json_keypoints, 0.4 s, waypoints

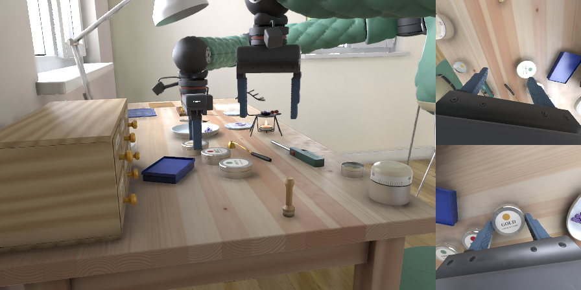R 875 -134 29, 0 1 -100, -17 -98 -1, 69. L 802 109 135, -1 0 -100, 80 -60 -1, 84. Camera 1127 711 253, -33 -91 -26, -94 35 -2
{"right": {"points": [875.0, -134.5, 149.3, 882.8, -90.0, 29.6, 867.4, -177.3, 29.0]}, "left": {"points": [802.7, 108.4, 255.0, 843.7, 77.4, 134.7, 760.2, 139.6, 135.3]}}

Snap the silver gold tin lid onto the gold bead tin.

{"right": {"points": [875.1, -134.6, 148.9, 883.7, -84.6, 29.3, 866.4, -182.7, 28.5]}, "left": {"points": [802.7, 108.4, 254.8, 843.7, 77.4, 134.5, 760.2, 139.6, 135.1]}}
